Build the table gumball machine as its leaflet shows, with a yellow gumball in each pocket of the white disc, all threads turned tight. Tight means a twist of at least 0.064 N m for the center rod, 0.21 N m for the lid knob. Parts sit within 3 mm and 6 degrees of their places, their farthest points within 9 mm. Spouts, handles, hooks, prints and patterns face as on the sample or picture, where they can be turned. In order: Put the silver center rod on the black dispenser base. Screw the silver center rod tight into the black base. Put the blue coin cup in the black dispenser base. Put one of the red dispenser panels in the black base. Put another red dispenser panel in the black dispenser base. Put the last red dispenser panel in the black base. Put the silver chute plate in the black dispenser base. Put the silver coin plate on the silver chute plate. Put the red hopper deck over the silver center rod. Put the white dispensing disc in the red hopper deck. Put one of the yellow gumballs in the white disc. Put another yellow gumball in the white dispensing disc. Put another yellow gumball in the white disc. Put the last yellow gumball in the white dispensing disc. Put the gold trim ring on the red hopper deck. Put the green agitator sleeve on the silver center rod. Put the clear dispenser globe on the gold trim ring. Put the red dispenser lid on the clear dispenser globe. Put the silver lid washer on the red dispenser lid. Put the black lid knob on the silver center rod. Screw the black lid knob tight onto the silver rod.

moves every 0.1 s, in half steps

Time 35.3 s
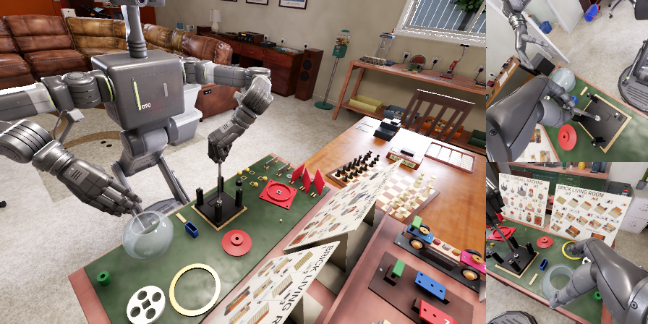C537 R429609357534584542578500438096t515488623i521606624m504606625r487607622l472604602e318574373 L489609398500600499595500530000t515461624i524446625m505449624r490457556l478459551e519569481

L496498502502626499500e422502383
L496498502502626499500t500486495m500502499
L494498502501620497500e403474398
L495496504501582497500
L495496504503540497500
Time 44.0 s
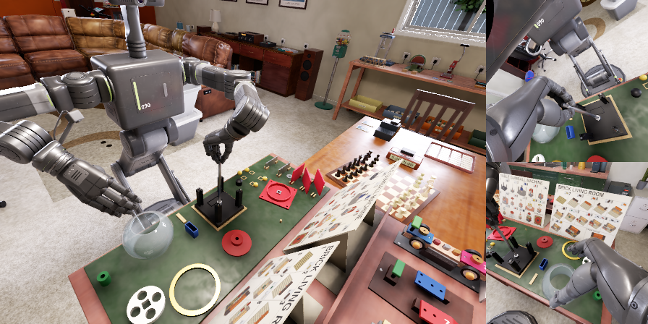C537 R429610357534584543578500438096t515488623i521606624m504606625r487607622l472604602e318574373 L489609397499600499583500445000t517460624i525446626m506451624r490457556l478459551e499567456

hold
L499498503500500500500
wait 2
L500498504
Lt500490496i498506498m500501499
L498498505502498499500t500497499i499502500
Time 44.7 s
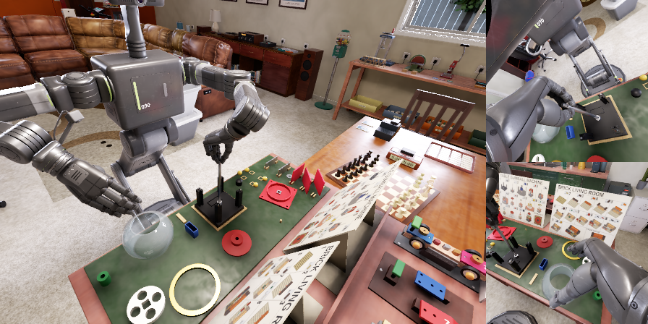C537 R429610357534584543578500438096t515488623i521606624m504606625r487607622l472604602e318574373 L489609397499600499584500445000t517460624i525445626m506450624r490457556l478459551e499567456

L496496506501494497500t500501500i500499500m500499500
L496496506501484497500t500501500i500499500
L499496507500464500500t500501500i500498500m500497501
L499498507500430500500t500501500i500497500m500496501
L500498506500398500500t499504500i500495500m500491501r500501502l500501501e579506584
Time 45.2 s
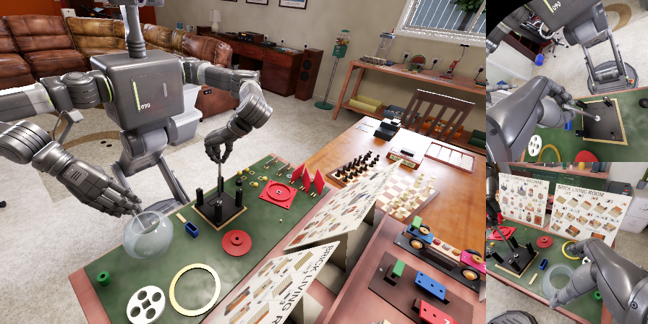C537 R429610357534584543578500438096t515488623i521606624m504606625r487607622l472604602e318574373 L488609397501600500597499475004t517464624i525442626m506448624r490457556l478459551e505568461

L500498506500380500500t499505499i500496499m500489501r500503503l500501503
L500496506498376501500t499504500i499498500r500503504l501502506e574490610
L500496504498376501500t499501500i499499500m500497501r500501506
L500496504496380502500r500500505l500500503e543458597
L497498503496390502500r500501503l500500503e523434581
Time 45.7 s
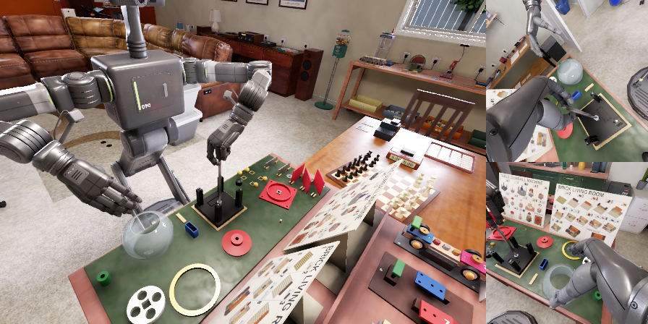C537 R429610357534584542578500438096t515488623i521606624m504606625r487607622l472604602e318575373 L488609398501600501573499568014t515468624i524439626m506439625r490460563l478461557e521564486

L497496503496398502500r500500502
L497496503498406501500r500500502
L499498503498412501500e479414517
L499496503498416501500
L499496503498418501500
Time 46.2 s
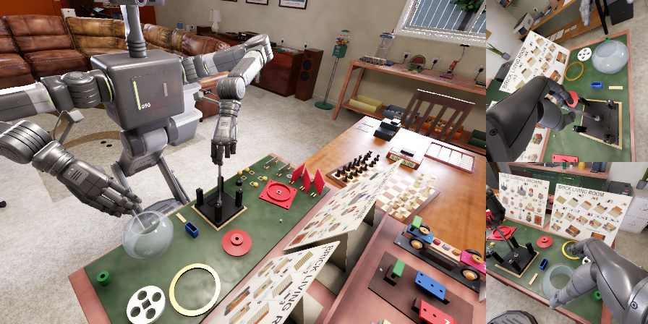C537 R429610357534584543578500438096t515488623i521606624m504606625r487607622l472604602e318574373 L488609398501600500512500599014t515468624i524439626m506439625r490460565l478461559e519544494

L499498503498418501500e475464478
L501498502500416500500e488502466
L500498500501406502500e486512452
L500496500500392500500
L500498500500380500500
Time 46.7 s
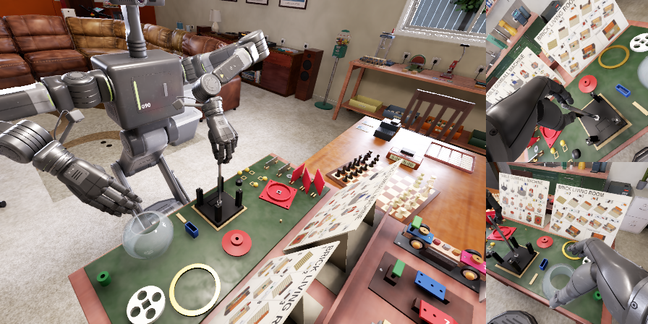C537 R429609357534584542578500438096t515488623i521606624m504606625r487607622l472604602e318574373 L488609398500600500433499574014t515468624i524439626m506439625r490460566l478461559e513540485

L497496499499378498500e428478407
L498498501500376500500
L499498503500376500500e426502412
L501500502500378500500e436528416
L500498500500378500500e458570422
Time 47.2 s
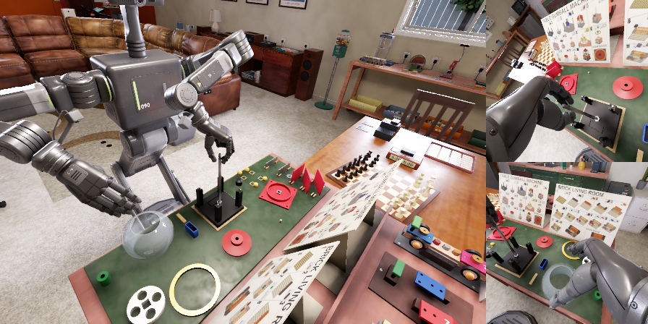C537 R428610357534584543578500438096t515488623i521606624m504606625r487607622l472604602e318574373 L488609398500600499400500491014t515468624i524439626m506439625r490460566l478461559e497540464

L499500503501378502500e470590430
L502502504503378501500e454554443
L502502504503380501500e431506451
L501498502502380499500e419486458
L499496503497408499500e441488468
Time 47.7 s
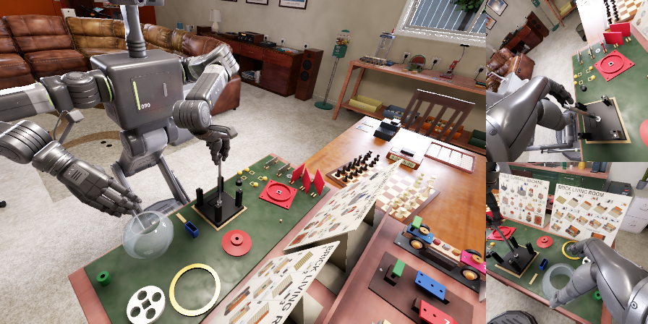C537 R429610357534584542578500438096t515488623i521606624m504606625r487607622l472604602e318574373 L488609398500600501465501406014t515468624i524439626m506439625r490460566l478461559e485549450

L500494500497452499500
L501496502498486501500
hold
hold
L500498504500502500500t500497500i500504500m500503500
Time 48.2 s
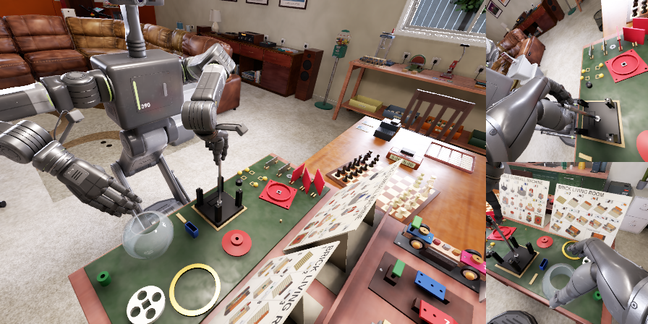C537 R429610357534584542578500438096t515488623i521606624m504606625r487607622l472604602e318574373 L488609397500600500477500403014t515468624i524439626m506439625r490460566l478461559e482548448

Lt500496500i500506500m500505500
L499498503500504500500t500496500i500506500m500505500
L501498502500506500500t500496500i500507500m500505500
L499498503500508500500t500496500i500502499m500505500
L500498504500518500500t499500500m500505500e508502503
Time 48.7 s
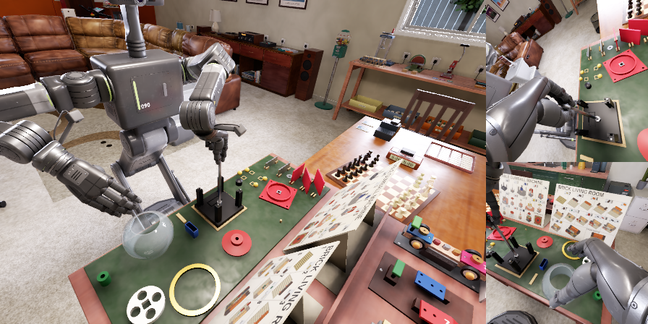C537 R429610357534584543578500438096t515488623i521606624m504606625r487607622l472604602e318574373 L488609397500600500472501404002t515463625i524445626m506446626r490460566l478461559e481548448

L500500504500554500500t500496499i499506498m500501499e529500516
L500500504501594502500t501491497i498509498m500502498r500500498l501500498e554506531
L498498505501616502500t501488496i498509498m500502498r500500497e568514538
L500498504498622501500t501488496i497509497m500504498r500500497l501499497e576520546
L499496503497624499500t501487495i497510496m500504497r500500497e557478554
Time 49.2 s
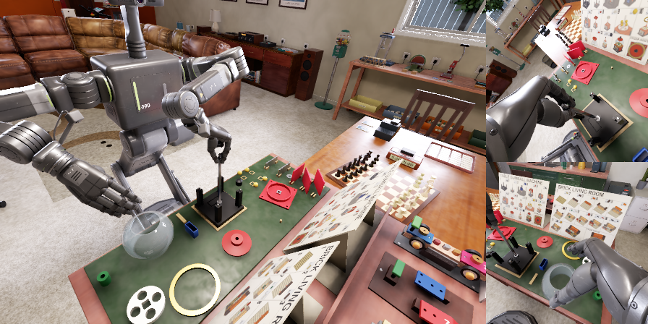C537 R429610357534584543578500438096t515488623i521606624m504606625r487607622l472604602e318574373 L488609398500600500410500456000t516461624i524446626m506448624r490460562l479460556e495550456

L499496503497622499500t501487495r500500497l500500498e547450565
L498498505500622500500t501485495i497511496m499505498r500500497l500500498
L500496504500622500500r500500497l500500498
L500496504500622500500
L502498504500624500500r500499498l500499498
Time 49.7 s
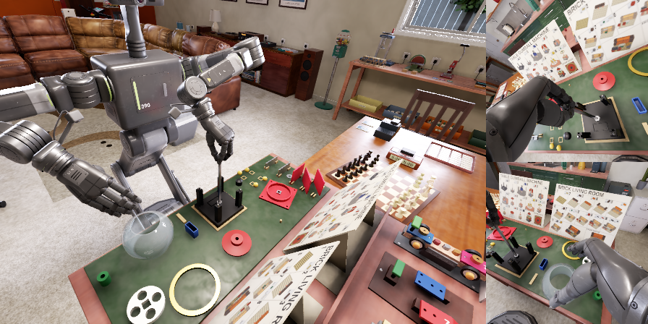C537 R428610357534584543578500438096t515488623i521606624m504606625r487607622l472604602e318574373 L488609398500600500411500546000t515460624i524447626m505449624r490460559l479460554e509544474

L502498504500622500500t501489495i498510496m501503498l500499498e564530590
L502498504500620500500t501491497i498509497m501502499r500499498
L499498503500610500500t501489496r499499499l500499499e541536567
L499498503500600500500t502487495i497510496m500504498
L499498503500594500500t501491497i498508497m500502499r500498499
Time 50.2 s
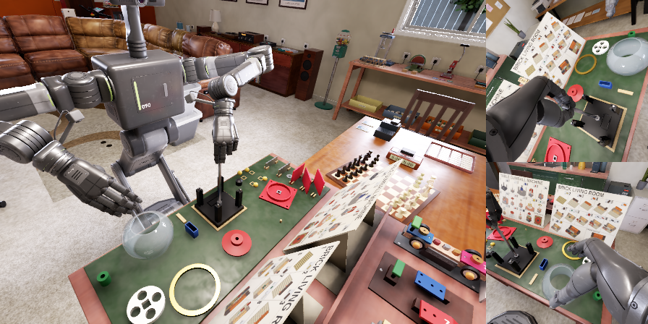C537 R429609357534584542578500438096t515488623i521606624m504606625r487607622l472604602e318574373 L488609398500600501486499599000t515461624i525447626m506449624r490459557l478458551e521552493

L499498503498592501500t501490497m500503499
L499498503499590503500t501488496i497509497m500503498e508544499
L499498503500590500500t502486495m499504498
L497498503500594500500i497510496
L497498503500600500500t501488495i497509496m500503498
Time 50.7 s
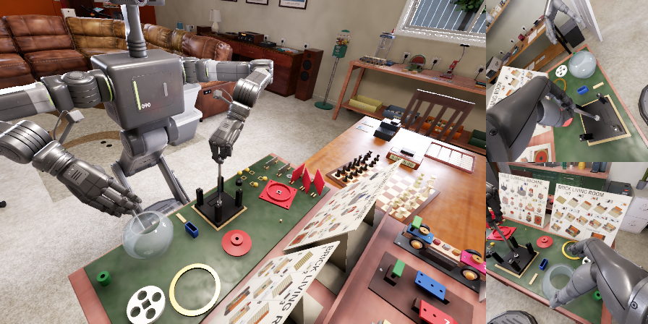C537 R429610357534584542578500438096t515488623i521606624m504606625r487607622l472604602e318574373 L489609398500600500559499581000t515460624i524451625m505450624r490457556l478458551e523564491

L498498501500610500500t501487495m500503498e471538421
L497498499500618500500t501487495i498504498m500504498
L496496500500624500500t501487495
L494496500500626500500e422498383
L494498500502626499500
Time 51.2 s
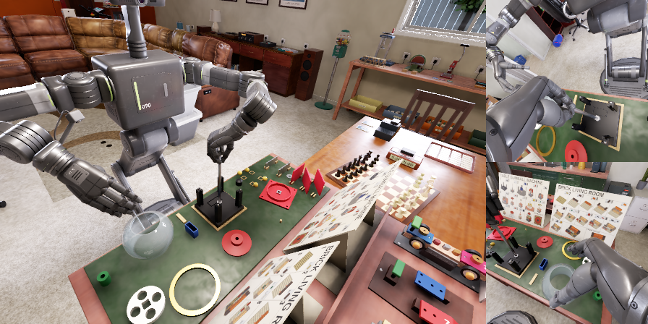C537 R429610357534584542578500438096t515488623i521606624m504606625r487607622l472604602e318574373 L489610398500600499599500487000t516459623i523452624m505451623r490457556l478458551e512570469

L494496502501618497500e404476395
L493496503502580499500
hold
hold
hold
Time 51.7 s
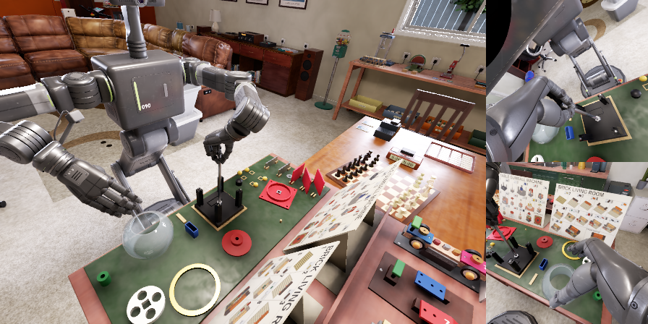C537 R429610357534584543578500438096t515488623i521606624m504606625r487607622l472604602e318574373 L489610397499600500584501445000t516460624i523452624m505451623r490457556l478458551e499568456

hold
L497498503500500500500
hold
hold
hold
L495496504501498497500t500488495i499504498m500502498
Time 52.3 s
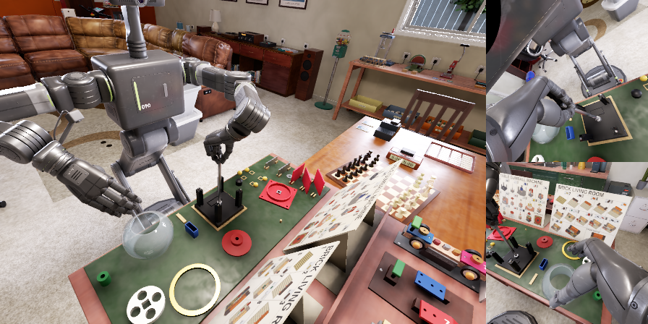C537 R429610357534584542578500438096t515488623i521606624m504606625r487607622l472604602e318574373 L489610397498600500584502445000t516460624i523452624m505451623r490457556l478458551e499568456

L493496505500496496500t500494498i500499500m501497500r500502502l501501502
L493496505500484496500t499503500i501491501m501491501r500502507l500501503e512486508
L493496505501468497500t498508500i501488501m501489502r500502506l500502505e524486527
L494496507501434497500t498508501i501487502m501489503l500501503e552492552
L494496507499402498500t499505501i501487502m501489503r500500502e577506580
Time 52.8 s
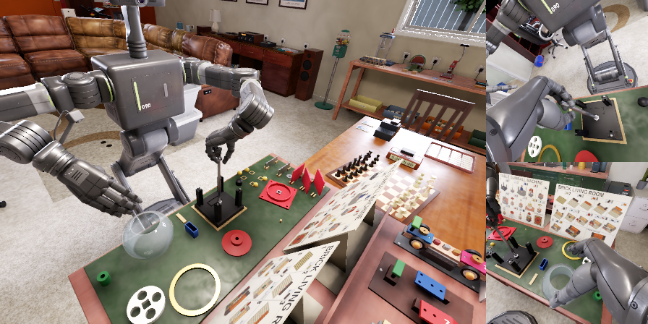C537 R429610357534584543578500438096t515488623i521606624m504606625r487607622l472604602e318574373 L489609398500600500594500465005t515466624i524447624m506445623r490460562l478460556e505566461

L493498505500382500500i500488502m501490503r500500502l500500502e584506606
L492498506500378500500i500488502m501490503
L489498505500378500500i499488502m501490503r500500502
Re502502499 L487498505500378500500i499488503m501490504r500500502l501500502e544464599
L488498503498388501500i499489503m502491504e525446581
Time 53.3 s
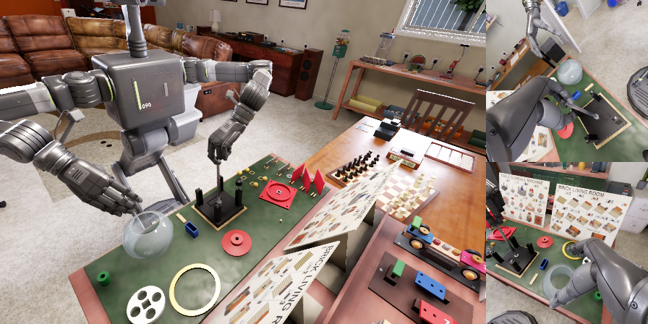C537 R429609357534584542578500438096t515488623i521606624m504606625r487607622l472604602e317574373 L489609399501600500574499567013t515468624i524439625m506439625r490460566l479460559e521564486

L490500502498398501500e509434557
L493502499498406501500l500501501e494424537
L496502495498412501500
L498502494498414501500
L500502494500416500500
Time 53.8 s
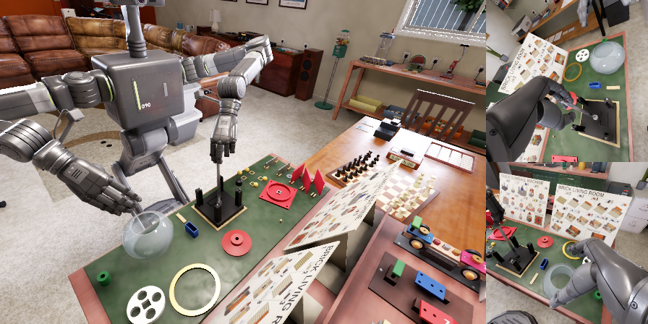C537 R428609358534584542578500438096t515488623i521606624m504606625r487607622l472604602e318575373 L487609400500600500508500600013t515468624i524438625m506440625r490460566l479461560e519546495

L501502493500414500500i499493502m502491503e472456475
L503502492499412498500e484496463
L501500497499402498500i500505499m500501499e482510447
L501496502499390498500i501508498m499506498
L502496504499382498500m499506498
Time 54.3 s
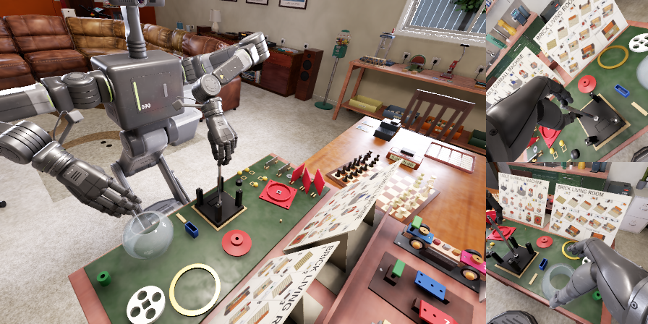C537 R429610357534584543578500438096t515488623i521606624m504606625r487607622l472604602e318575373 L487609398499600501433499574016t515468624i524437626m507436626r490460566l479461560e513542484

L501496502499378498500m499504499e428476407
L500496500499378498500i500501500
L502496499501376497500
L503498501501376497500
L503498501501378497500e457568423
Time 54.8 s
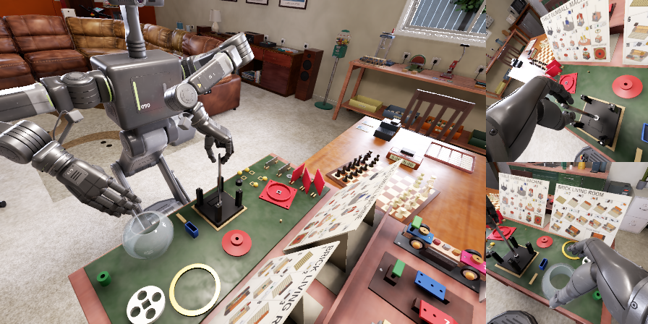C537 R428610357534584543578500438096t515488623i521606624m504606625r487607622l472604602e318574373 L487609397500600500402500480014t515468624i524439626m506439626r490460566l479461560e498541463

L502498504501380497500
L502502506502378499500e450546443
L503498503502378499500e430504452
L502498504500378500500e423486456
L501494502497408499500e442488470
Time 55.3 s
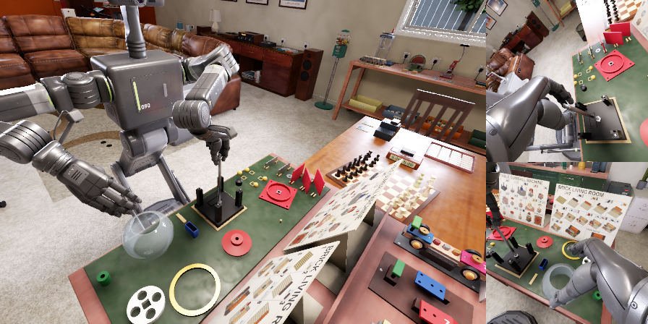C537 R429610357534584542578500438096t515488623i521606624m504606625r487607622l472604602e318575373 L488610398500600501456501410014t515468624i524439626m506439626r490460566l479461560e485549450

L500494500497452499500
L501496502
hold
hold
hold
Lt500499500i500501500m500501500
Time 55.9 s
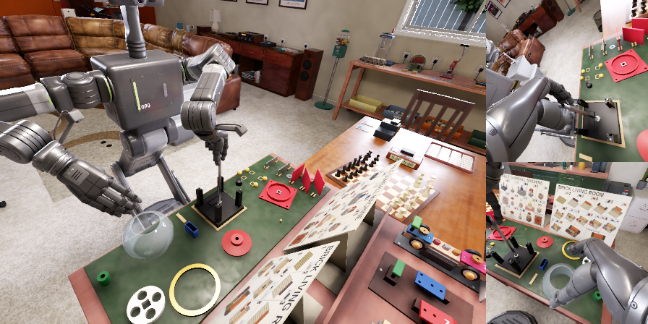C537 R429610357534584543578500438096t515488623i521606624m504606625r487607622l472604602e318575373 L488609397500600500476500403014t515468624i524439626m506439626r490460566l479461560e482549448

Lt500495500i500506500m500505500
Lm500506500
L502498504500502500500t500495500i500506500m500506500
L502498504500506500500t500495500i500501500m500506500
L499498503500508500500t500498499i499503499m500501499
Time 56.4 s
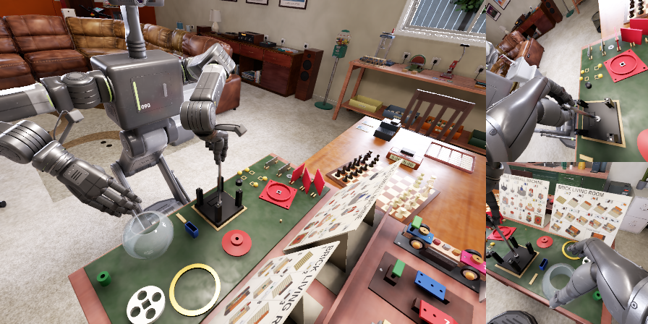C537 R429610357534584543578500438096t515488623i521606624m504606625r487607622l472604602e318575373 L488609397500600500474500404002t515463625i524444626m506446626r490460566l479461560e482548448

L499498503500518500500t501493497i499505498m500502498r500500499l500499499e507504501
L500500504500554500500t502488495i498508497m500504497r500500497l501500497e528500514
L500500506501592502500t501490496l501500497e553506528
L498498505500616500500t501490497r500500497l501500497e568514537
L500498504498622501500t501489496i498508497r500500497l501500497e574522542
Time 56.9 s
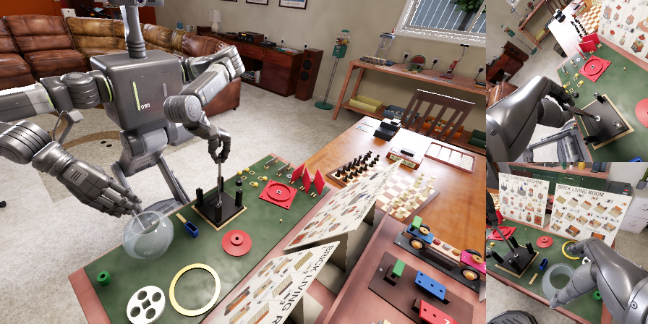C537 R428610357534584543578500438096t515488623i521606624m504606625r487607622l472604602e318575373 L488609398500600501429501430000t515461624i524445626m506448624r491460563l479461557e491549454

L499496503498624501500t501487496i498509497m499503499e557478554
L499498503498624501500t501486495i498510496m499504498r500500497l500500498e544448562
L500498504500622500500t501486495i498509497m500505498l500500498
L500498504500622500500t501486495m500505497r499500497l500500498
L502498504500622500500r499499498l500499498
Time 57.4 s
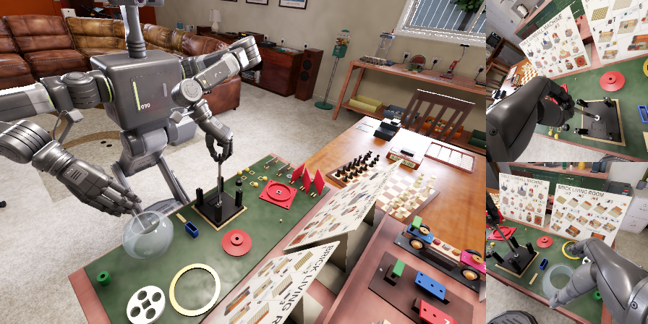C537 R428609357534584543578500438096t515488623i521606624m504606625r487607622l472604602e318575373 L487609398500600500407500537000t516460624i524445626m506448624r490460558l479461553e505544470

L502498504500622500500
L501498502500622500500
L501498502500622500500r500499499l500499499e555534583
L501498502498612501500
L501498502498600501500
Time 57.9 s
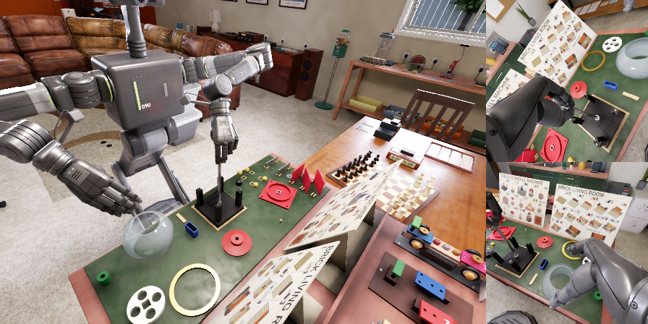C537 R429609357534584542578500438096t515488623i521606624m504606625r487607622l472604602e318574373 L488610398500600500479500598000t516460624i524445626m506449624r490459557l478459551e520550490

L500498500498594501500i498509496m500504498r500499499l500499499
L498498501500590500500
L499498503500590500500e508544499
L499498503500592500500
L498498501500596500500
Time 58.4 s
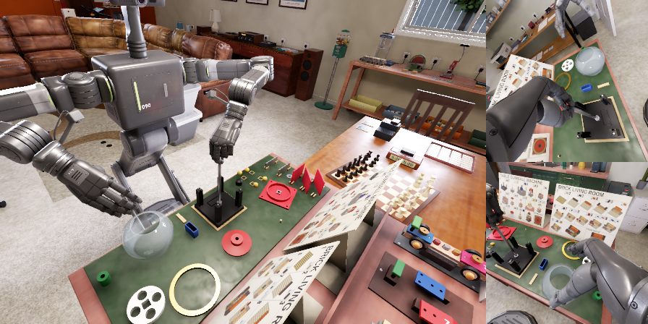C537 R429610357534584542578500438096t515488623i521606624m504606625r487607622l472604602e318575373 L488610398500600500552499585000t516460624i524445625m506449624r490458556l478458550e523561493

L498498501500600500500e486548445
L498498501500608500500
L496498502500618500500
L496498502500624500500e439512391
L496498502502626499500
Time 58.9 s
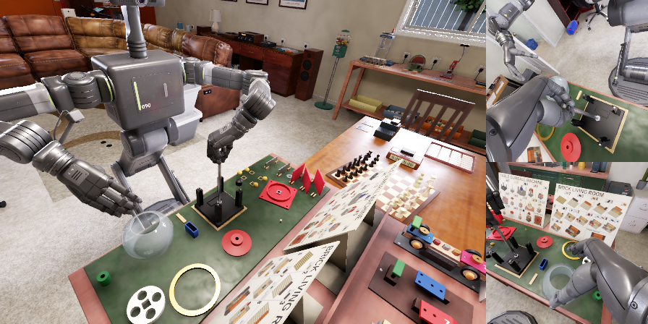C537 R429610357534584542578500438096t515488623i521606624m504606625r487607622l472604602e318574373 L489610398500600499600500508000t516460624i524445625m506449624r490458556l478458550e516571475

L496498502502626499500
L495498504502620499500e402480396
L495496504502580499500
L498496505501536497500
L498496505
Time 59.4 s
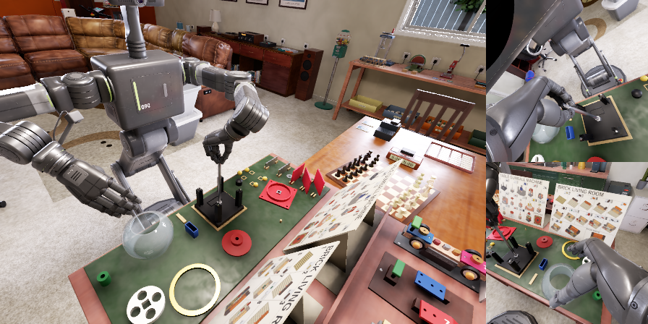C537 R429610357534584543578500438096t515488623i521606624m504606625r487607622l472604602e318574373 L488610397499600500584501445000t516461624i524446625m506449624r490458556l478458550e500568456

hold
Lt500485494i498508497m500502499r500499500
L500498504500500500500
hold
hold
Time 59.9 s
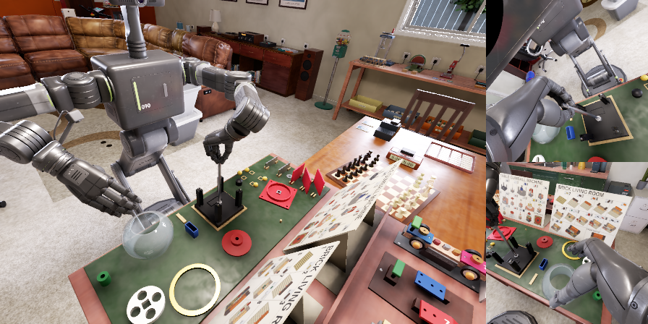C537 R429610357534584542578500438096t515488623i521606624m504606625r487607622l472604602e318574373 L488610397498600499583501445000t516460624i524445625m506449624r490457556l478458550e500568456

hold
L498498505501498497500t499491497i499505498m500502499
L496496506502496495500t500499500i500501500m500501500e500490500
L496496506502484495500t500501500i500499500m500499500
L498496505503468497500t500501500i500498500m500498500e521486524
L500498506501434497500t500501499i500497500m500497500
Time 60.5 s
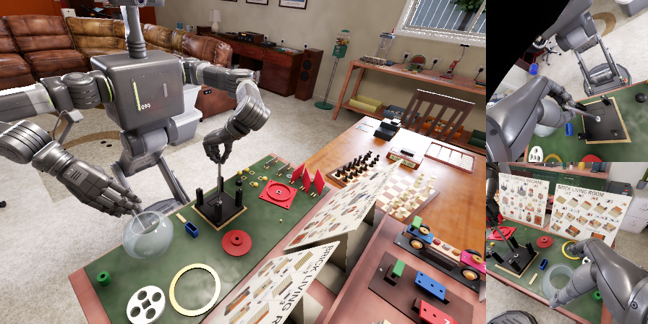C537 R428609357534584543578500438096t515488623i521606624m504606625r487607622l472604602e318575373 L488609397500600500591500458004t516464625i524444625m506448624r490457556l478458550e502566458

L502500506499402498500t500501499i500497500m500497500
L503500507500382500500t500502499i500496500m500496500
L503498507500376500500
L500496506498378501500t500501500m500496500r500501501l500501501e560484607
L498496505498380501500r500501502
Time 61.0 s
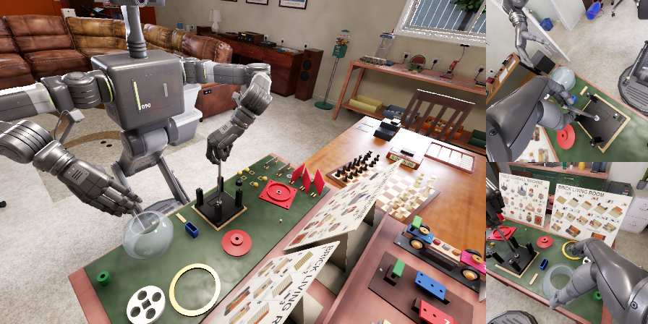C537 R429610357534584543578500438096t515488623i521606624m504606625r487607622l472604602e318575373 L488610398501600501586499551011t516466624i524439625m506442624r490458557l478459551e519566481

L497496503498390501500e525446581
L497496503498400501500m500499501r500502503l500501503
L499498503497410499500t499500500m500499501r500501506l501501503
L499500503498414501500m500499501l501501506e483418520
L499498503498416501500r500500504
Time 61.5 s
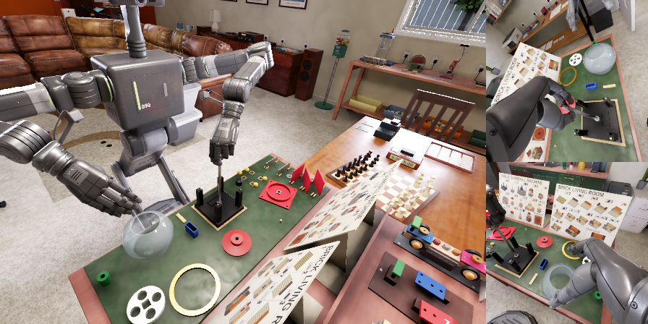C537 R429610357534584543578500438096t515488623i521606624m504606625r487607622l472604602e318574373 L488610398500600500529500596012t515467624i524439625m506440625r490459563l478460555e521550494

L499496503500418500500t500501501l500501504
L499496503500416500500m500499500r500500502l500500502e471454478
L501498502500414500500e486498467
L501498502498404501500e486514452
L500498500498392501500
